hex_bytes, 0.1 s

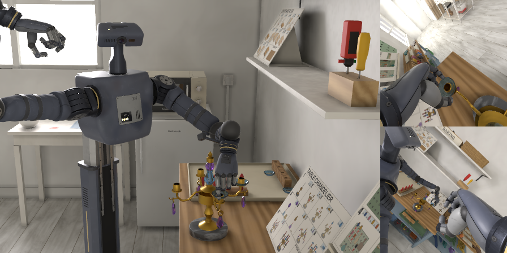R -425 140 1342, 32 94 10, 90 -34 27, 13, tips 18 27 107, 18 67 108, 6 43 74, -10 40 66, -22 39 60. L 112 608 1372, -1 100 3, 19 -3 98, 35, tips 15 -11 124, 15 -79 126, 7 -44 71, -10 -41 63, -21 -39 57. Base. Camera 829, 0 26 97, 100 -1 0

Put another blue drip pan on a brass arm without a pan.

800800800800800800DCB80080080080080080080080080080080080080080080080480083B7FB80D800C8F800800800800800800800800800800800800800800800800800800
